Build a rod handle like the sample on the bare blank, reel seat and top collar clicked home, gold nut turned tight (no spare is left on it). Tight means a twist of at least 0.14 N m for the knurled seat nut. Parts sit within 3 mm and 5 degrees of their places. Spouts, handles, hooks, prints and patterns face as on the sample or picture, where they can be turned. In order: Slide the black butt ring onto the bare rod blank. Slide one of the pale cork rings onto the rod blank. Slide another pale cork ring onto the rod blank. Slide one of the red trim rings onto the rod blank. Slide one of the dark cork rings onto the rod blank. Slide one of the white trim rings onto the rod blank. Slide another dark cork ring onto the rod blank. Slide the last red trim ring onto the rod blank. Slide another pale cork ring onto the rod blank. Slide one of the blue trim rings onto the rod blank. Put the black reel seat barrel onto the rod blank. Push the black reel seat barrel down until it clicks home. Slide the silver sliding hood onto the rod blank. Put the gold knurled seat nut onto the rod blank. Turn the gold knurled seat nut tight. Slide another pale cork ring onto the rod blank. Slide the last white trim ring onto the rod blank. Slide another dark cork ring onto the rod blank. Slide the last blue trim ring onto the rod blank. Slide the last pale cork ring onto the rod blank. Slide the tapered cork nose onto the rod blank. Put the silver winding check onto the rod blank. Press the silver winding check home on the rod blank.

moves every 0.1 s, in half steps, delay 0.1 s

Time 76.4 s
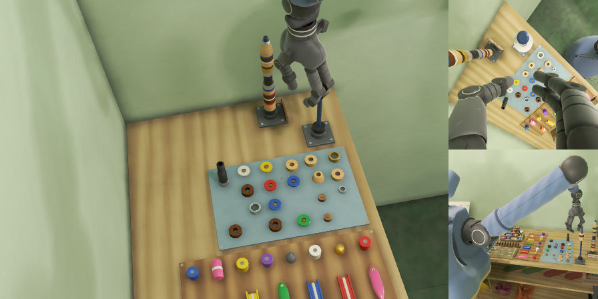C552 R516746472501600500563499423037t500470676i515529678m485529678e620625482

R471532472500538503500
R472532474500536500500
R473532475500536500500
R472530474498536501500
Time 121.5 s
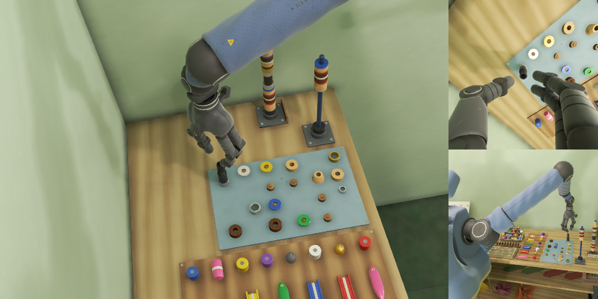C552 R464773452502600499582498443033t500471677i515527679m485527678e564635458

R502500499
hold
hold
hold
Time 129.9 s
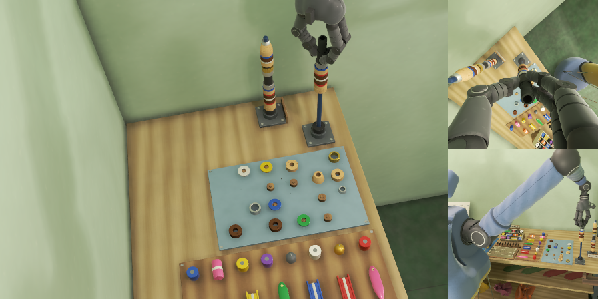C552 R530729487505600500582496443009t500484675i515514678m485516677e632614475

R503582498
R505582496
R505580496
R503578498
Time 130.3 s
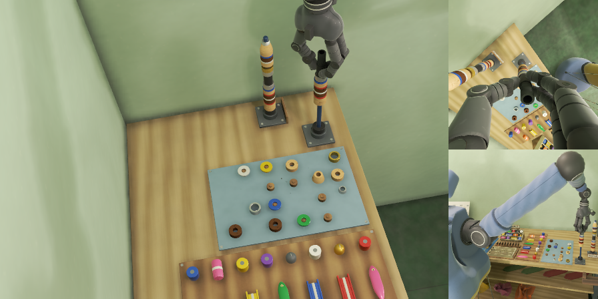C552 R530743488505600500582496443009t500484675i515514678m485516677e629621481

R503572498
R505562496
R505546496
hold
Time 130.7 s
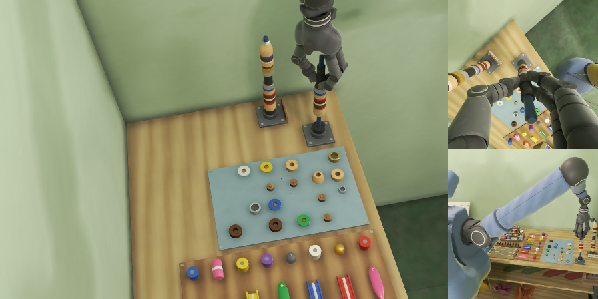C552 R530752488505600500582496443009t500484675i515514678m485516677e628625483

hold
hold
R505506496t500524489i500480492m500481493
R505498496t500519492i500485494m500486495
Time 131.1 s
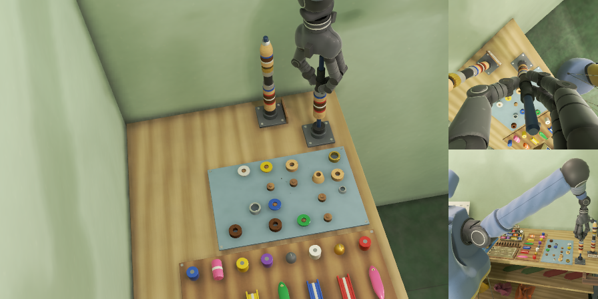C552 R530753488505600500582496443009t500484675i515514678m485516677e628626484

R503496498t500507497i500495498m500495498
Rt500499500i500501500m500501500
Rt500498500i500502500m500502500
Rt500497500i500503500m500503500
Rt500496500i500504500m500504500
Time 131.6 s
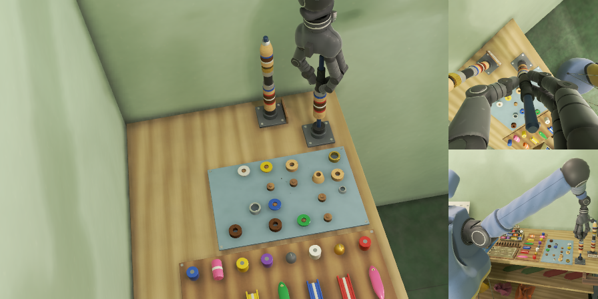C552 R530753488505600500582496443014t500481676i515517678m485518677e629626483

Rt500492500i500510500m500507500
R502496496m500507501
Rt500496501i500506500m500504501
Ri500501500
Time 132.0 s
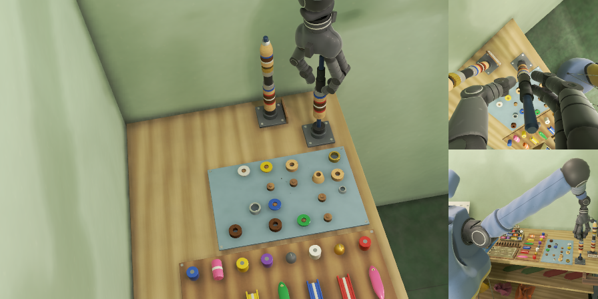C552 R530753488505600500582496443029t500474676i515525678m485525678e629626483

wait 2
R502496499
hold
R503492498
R503484498
R503474498
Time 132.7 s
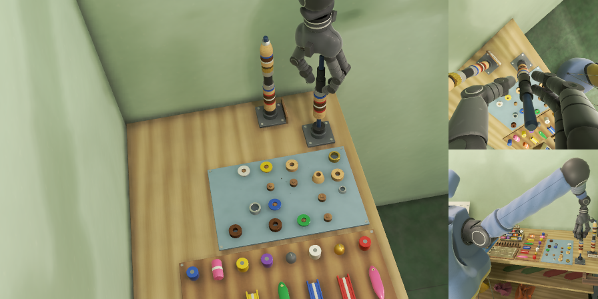C552 R530751488505600500582496443030t500473677i515525678m485526678e629625483

R502462499
R500456497
R502464496
R503476498
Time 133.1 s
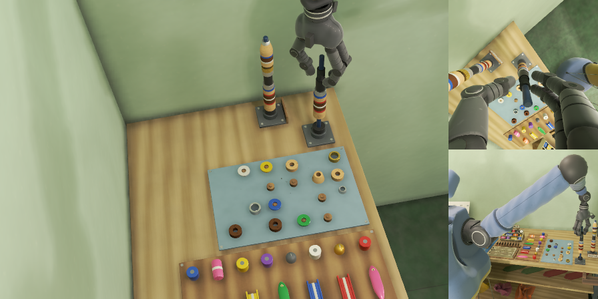C552 R530744487505600500582496443030t500473677i515525678m485526678e631622481

R502488499
hold
hold
Rt500505500i500496500m500496500
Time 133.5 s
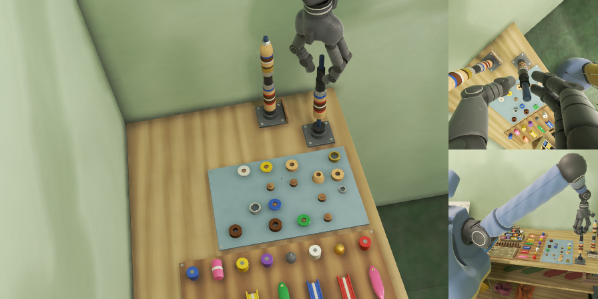C552 R530743488505600500582496443029t500474677i515525678m485526678e631621480

Ri500495500m500495500
Rt500506500i500495500m500495500
Rt500505500i500495500m500495500
Rt500505500i500495500m500495500
Rt500505500i500495500m500495500
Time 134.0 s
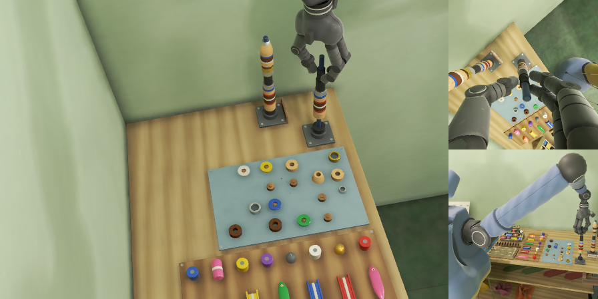C552 R530743488505600500582496443018t500480677i515520678m485521678e631620480

Rt500505500i500495500m500495500
Rt500501500i500495500m500495500
R503496498i500495500m500494500
Rt500506498i500497499m500496499
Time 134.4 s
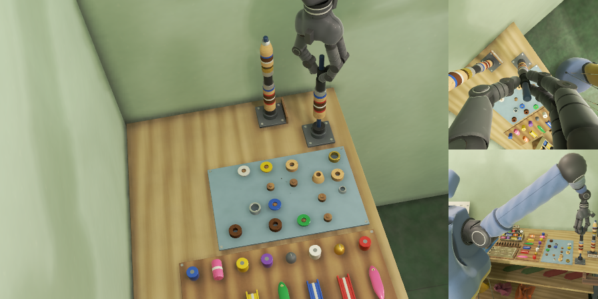C552 R530743488505600500582496443009t500483677i515514678m485515679e631620480

Rt500517493i500491496m500490496
Rt500527487i500484492m500484492
Rt500528485i500482491m500480490
Rt500527486i500482492m500480490
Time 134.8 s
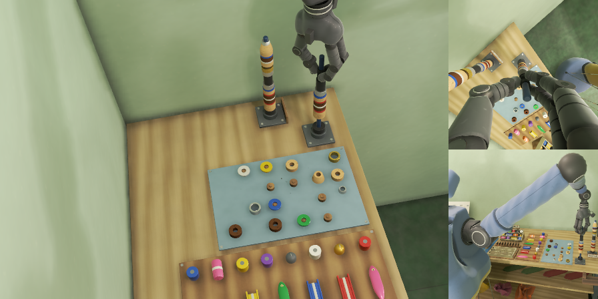C552 R530743488505600500582496443005t500485677i515512677m485514678e631620480

hold
hold
R503510498
R503526498
R505540496
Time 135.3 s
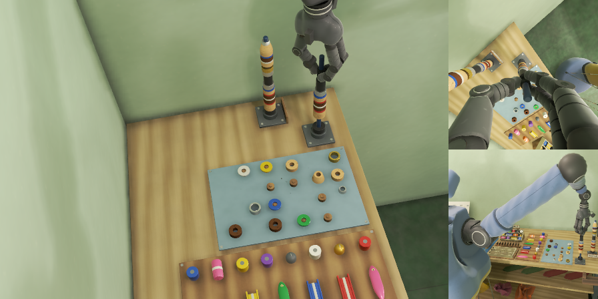C552 R530743488505600500582496443003t500486676i515511677m485513677e631621481

R505556496
R505566496
R506568498
R506564498
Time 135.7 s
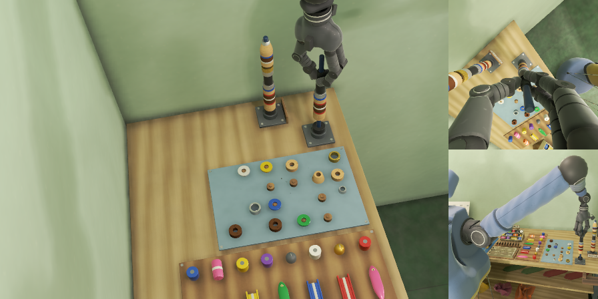C552 R529749488505600500582496443001t500486676i515510675m485511675e629624483

R506562498
R506556498
R505550496
R505542496
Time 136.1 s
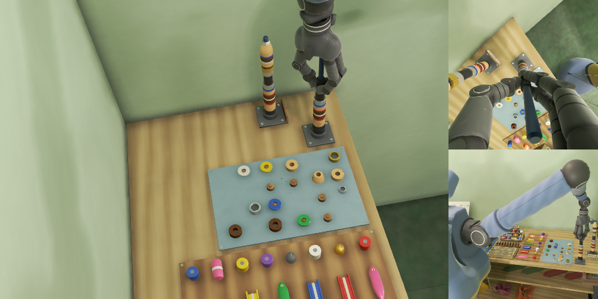C552 R529755488505600500582496443001t500486676i515510675m485511675e628628485

hold
hold
hold
R506510498
R506498498t500525487m500483494
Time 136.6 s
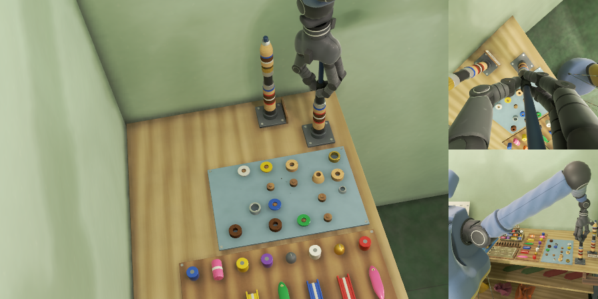C552 R529758488505600500582496443001t500486676i515510675m485511675e627629485

R505496496t500517492i500491497m500490497
R506496495t500500498i500504500m500504500
Rt500488501i500514502m500513502
Rt500487501i500516502m500515502
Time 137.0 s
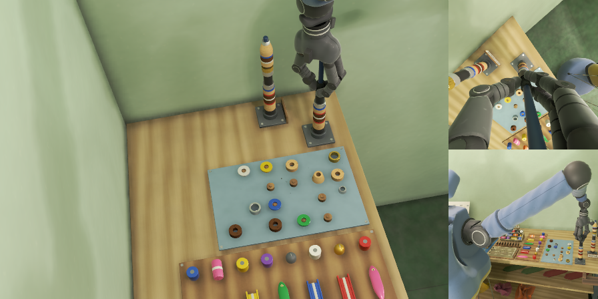C552 R530757488505600500582495443003t500485676i515511676m485512676e628628485

Rt500487501i500517502m500517503
Rt500494500i500508501m500507501
Rt500499500i500501500m500502500
Rm500499500
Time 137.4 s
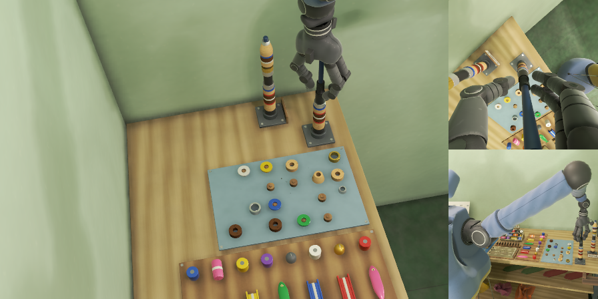C552 R530757487505600500582496443033t500472677i515527678m485527678e628628485

Rm500498500
R502496499
Rm500499500
R502494499
R502488499
R502482499
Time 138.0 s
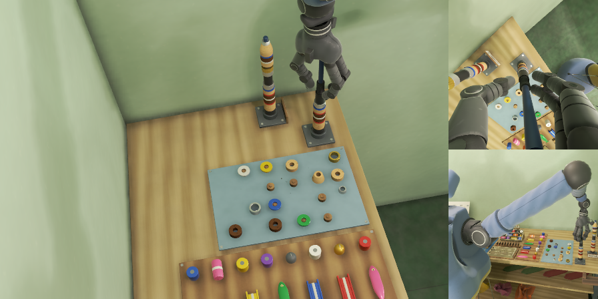C552 R530756488505600500582496443030t500473677i515526678m485526678e628628485

R503480498
R503484498
hold
hold
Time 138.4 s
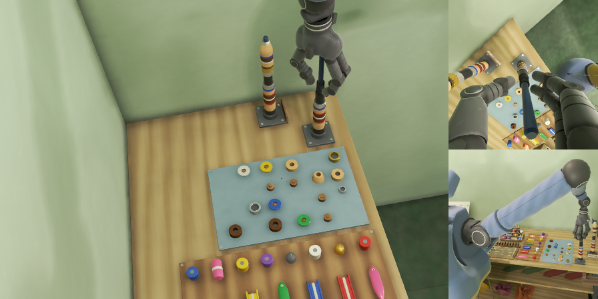C552 R530754488505600500582496443030t500473677i515526678m485526678e629626484

Rt500504500i500496500m500496500
Rt500505500i500495500m500495500
Rt500505500i500495500m500495500
Rt500505500i500495500m500495500
Rt500505500i500495500m500495500
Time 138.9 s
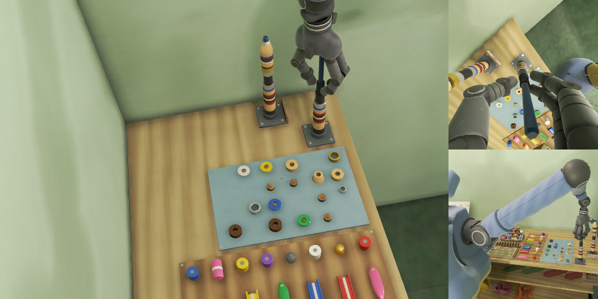C552 R530754488505600500582496443020t500478677i515521678m485520678e629626484

Rt500505500i500495500m500495500
Rt500505500i500495500m500495500
Rt500505500i500495500m500495500
Rt500500499i500495500m500498500
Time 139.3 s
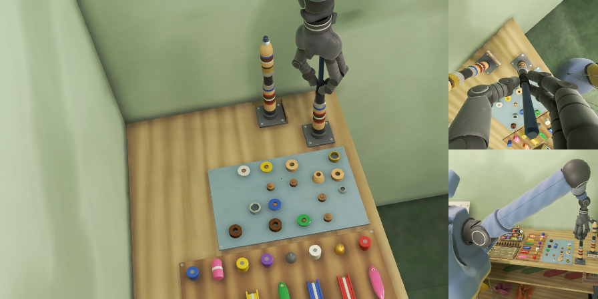C552 R530754488505600500582496443011t500483677i515516678m485516678e629626484

Ri500495500m500500499
Ri500494500
Rt500511496i500494497m500492497
Rt500520493i500489495m500485495
R500496497t500521492i500489494m500484495
Rt500519492m500485494
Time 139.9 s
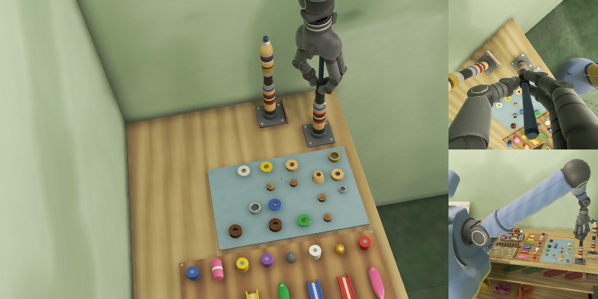C552 R530754488505600500582496443005t500484676i515510678m485514678e629627484

Rt500520491i500487494m500482493
Rt500523489i500485493m500480492
Rt500525487i500483491m500479490
hold
R503498498i500484492
R503508498
R503520498
R503526498
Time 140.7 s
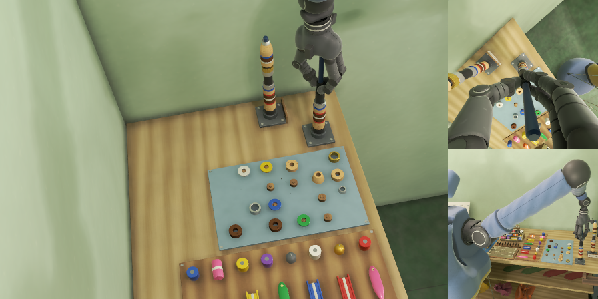C552 R530754488505600500582496443003t500486675i515509677m485514677e629627484

R503534498
R505540496
R505542496
R505538496
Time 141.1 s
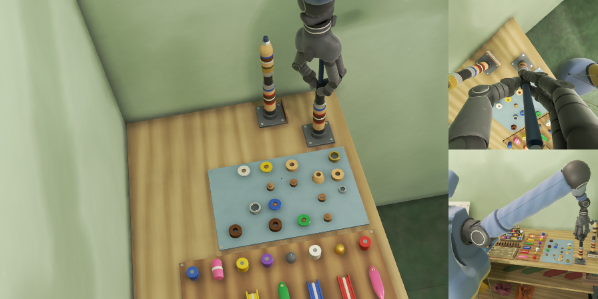C552 R530756488505600500582496443002t500486675i515508675m485512676e628628485

hold
hold
R503520498
R503506498
R503494498
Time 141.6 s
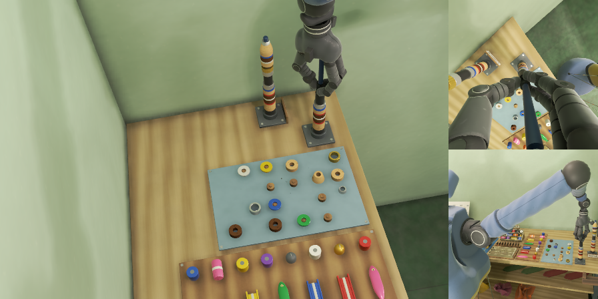C552 R530756488505600500582496443002t500486675i515508675m485512676e628628485

R503484498
R505484496
R503486495
R502486496
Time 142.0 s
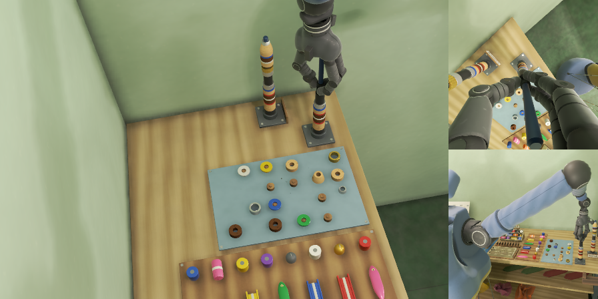C552 R530755488505600499582495443003t500485676i515508676m485513677e628628484

hold
R503496498
hold
R503496498
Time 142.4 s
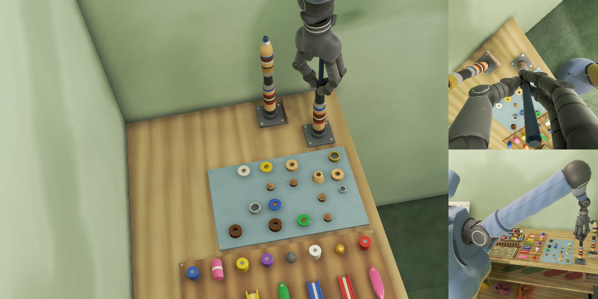C552 R530755488505600500582496443003t500485676i515508676m485512677e629627485

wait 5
Ri500485493m500481492
Rt500521489i500489495m500485494
Rt500506496i500502499m500498498
Rt500490500i500516502m500512501
Rt500486500i500519502m500515501
Rt500485501i500521503m500516502
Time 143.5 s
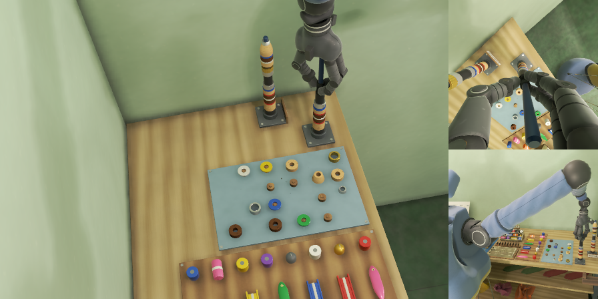C552 R530755488505600500582496443019t500478676i515519677m485520677e629627485

Rt500491501i500511501m500509501
Rt500497500i500503500m500503500
hold
R502498499t500501500
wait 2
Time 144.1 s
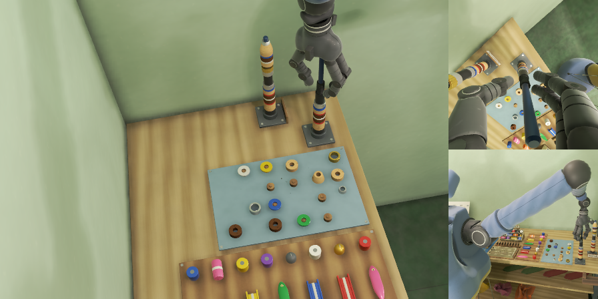C552 R530755488505600500582496443036t500470676i515529678m485528678e629627485

hold
R500474497
R496454488
R478460462
R459484438500502500500
R450510430500514500500
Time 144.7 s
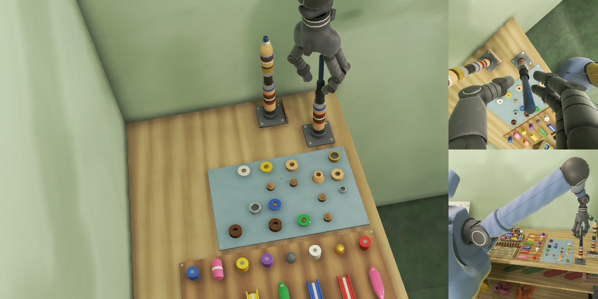C552 R528749484505600500582496443036t500470676i515529678m485528678e628624482

R451524431500526500500
R455534436500534503500
R455540439500536503500
R456542441500536503500
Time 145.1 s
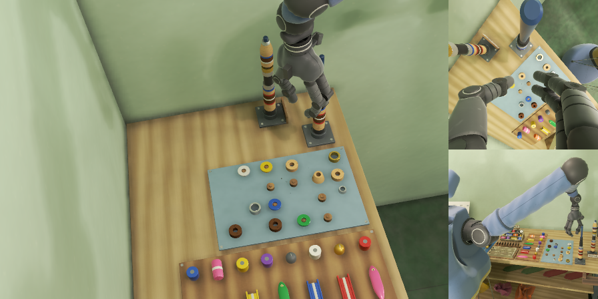C552 R517754470505600500572496430035t500470676i515529678m485528678e615627481

R456542441500536503500
R456540441500536503500
R456542441501536504500
R456542443501536504500
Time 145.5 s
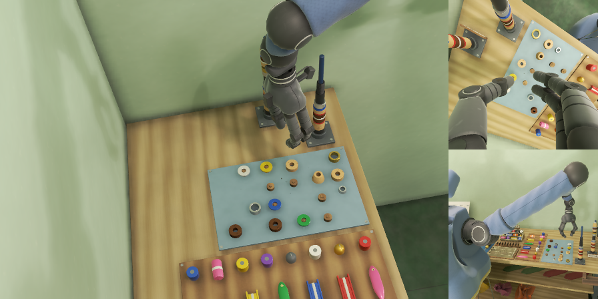C552 R505765456504600499547497412035t500470676i515529678m485528678e598633479

R457542442500536503500
R457540442498536504500
R457542442498536504500
R456542443500536503500
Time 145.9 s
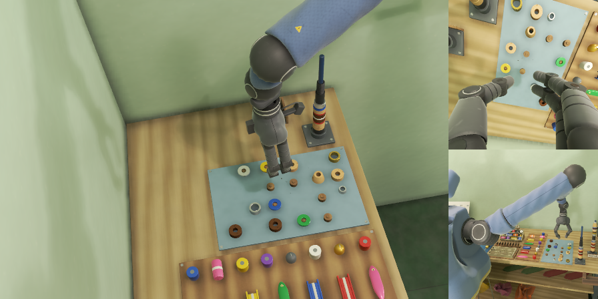C552 R495775443502600498522498402035t500470676i515529678m485528678e585638476

R457544445501536504500
R463546450501532504500
R474548464500526503500
R486540478500516503500
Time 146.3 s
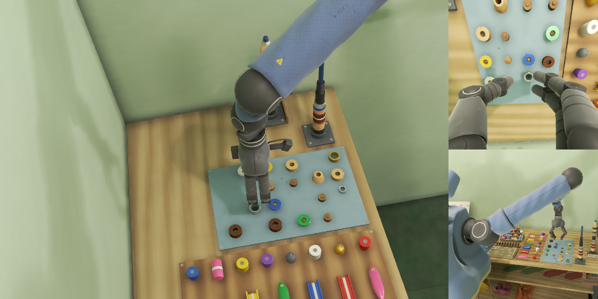C552 R487784433501600499499499400035t500470676i515529678m485528678e575642471

R494530489
R499514496498500501500
hold
hold
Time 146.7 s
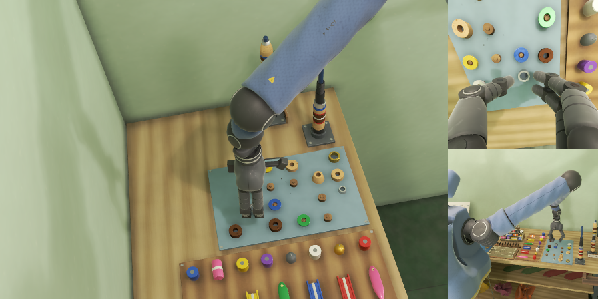C552 R485791430500600499492499400035t500470676i515529678m485528678e570646470

hold
hold
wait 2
R503508500
R503520500
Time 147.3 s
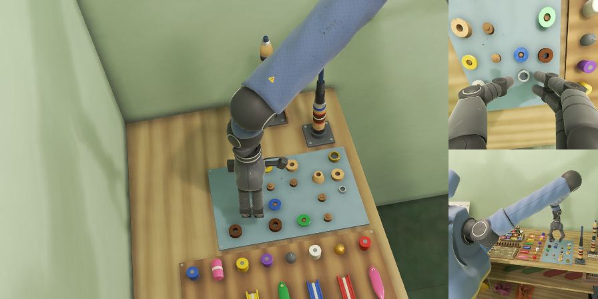C552 R485792430500600498493498400035t500470676i515529678m485528678e569646470

R503528500
R502528499
R502522496
R503516498
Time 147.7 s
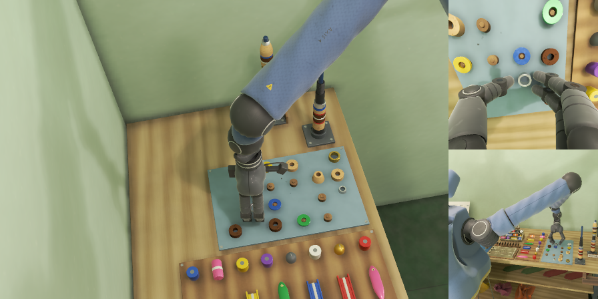C552 R485799431500600498493498400035t500470676i515529678m485528678e567649470

hold
hold
hold
Rt500507500i500492500m500492500
Rt500501500i500499500m500499500
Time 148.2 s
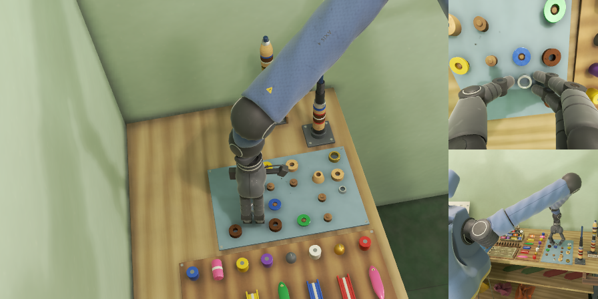C552 R485799431500600499493499400035t500471676i515528678m485528678e567650470

Rt500506499i500496499m500496499
R502502496t500511497i500493498m500493498
Rt500514496i500489497m500490497
Ri500491498
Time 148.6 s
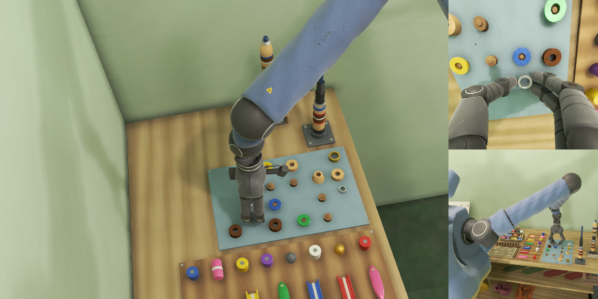C552 R485800431500600499493499400021t500478675i515522677m485522677e567650470

Rt500510497i500492498m500492498
hold
hold
Ri500492498
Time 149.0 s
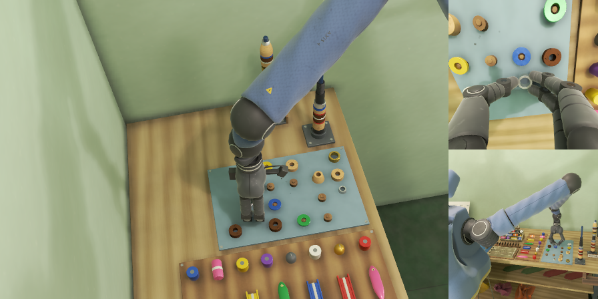C552 R485800431500600499493499400018t500479675i515520677m485520677e566650470

Rm500492498
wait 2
R504480499
R507456502500498500500
R515432516500490500500
R528420529500482500500
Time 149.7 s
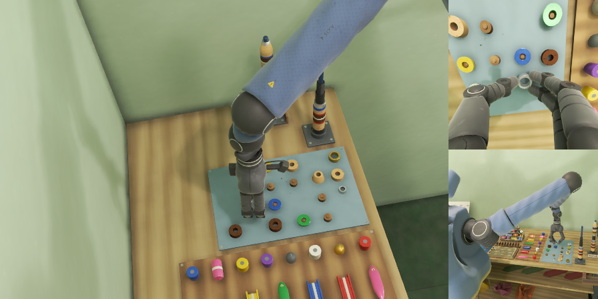C552 R486792432500600499496499400018t500479675i515520677m485520677e571646471

R539414543500476500500
R544416549500470500500
R545416554502470499500
R544416552502470499500
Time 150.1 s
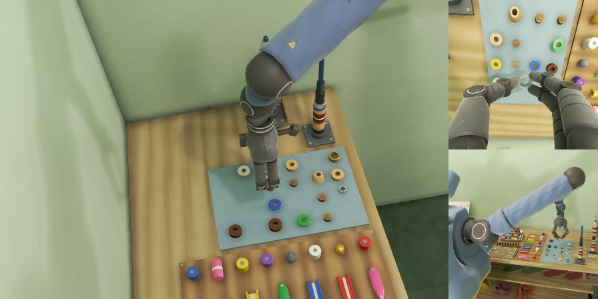C552 R495774443499600498516498401018t500479675i515520677m485520677e588638477

R545416551502470499500e570474518
R546416553502470499500e568476515
R546414555503468498500e566472509
R545414554503468498500e562470505
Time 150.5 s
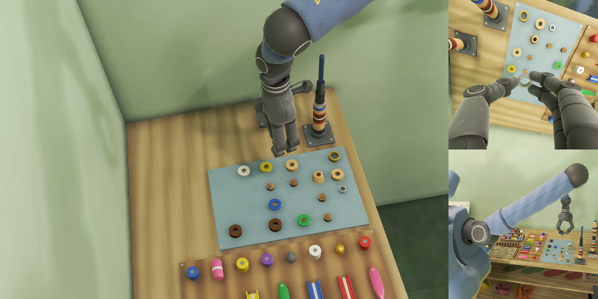C552 R504757455499600499538499408018t500479675i515520677m485520677e605632481

R545416554502470499500e561468500
R545416554502470499500e559466494
R546414553502470499500e557466491
R546414553503470498500e551466488
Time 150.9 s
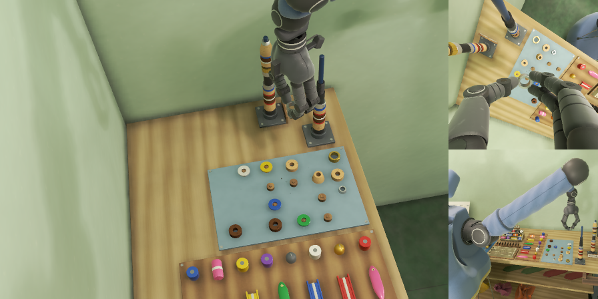C552 R512742465499600498556499417018t500480675i515520677m485520677e617627482

R546416555503470498500e549444469
R549424559502470499500e545430454
R552440563502470499500e547446466
R554464562502470499500
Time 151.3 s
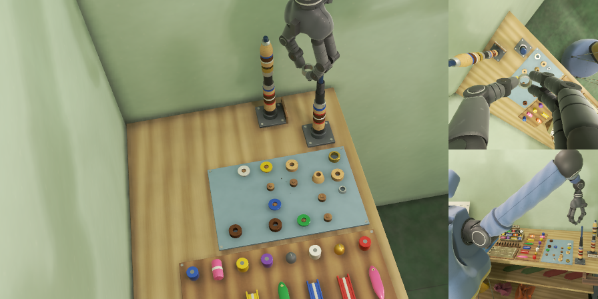C552 R522725478499600499573500432018t500480675i515520677m485520677e630615476

R541488549502478499500
R528498532502486499500
R513502513
hold
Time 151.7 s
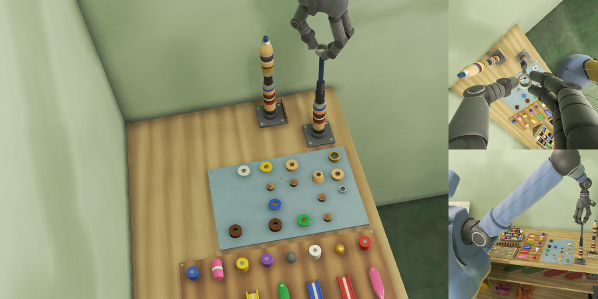C552 R530723488500600499582500443018t500480675i515520677m485520677e638612474

R502496496
hold
R503498498
R503506498
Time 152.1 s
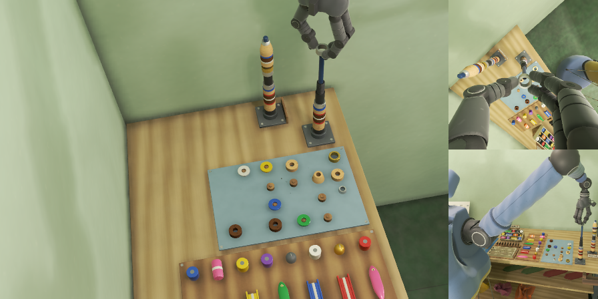C552 R530723487500600500582500443018t500480675i515520677m485520677e638612474

R503516498
R503520498
R502522499
R503530498
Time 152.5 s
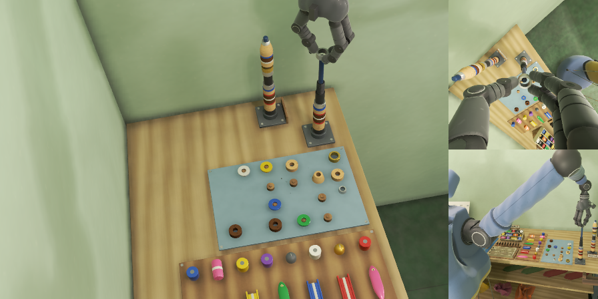C552 R530727487500600500582500443018t500480675i515520677m485520677e638613475

R503544498
R503558498
R502566499
R502560499501500502500
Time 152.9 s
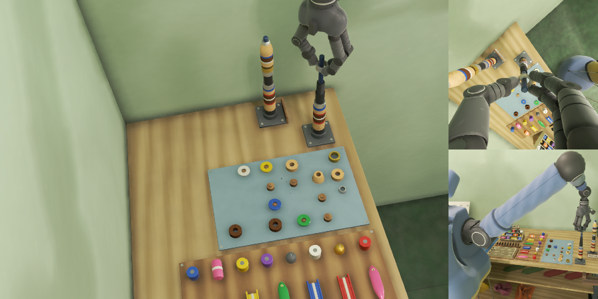C552 R530739488500600500582499443018t500480675i515520677m485520677e636618479

R503548498
R502532496
R503522498
R503526498
